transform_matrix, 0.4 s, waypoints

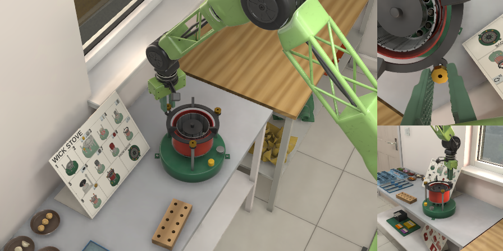R 900 -93 186, 0 0 -100, 40 92 0, 20. Base. Camera 246 886 1445, 33 -57 -75, -86 -51 0
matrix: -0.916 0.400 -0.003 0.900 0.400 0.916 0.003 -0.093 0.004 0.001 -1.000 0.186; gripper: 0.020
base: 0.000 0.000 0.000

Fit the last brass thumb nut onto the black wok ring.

matrix: -0.916 0.401 -0.002 0.900 0.401 0.916 0.002 -0.093 0.003 0.001 -1.000 0.174; gripper: 0.010
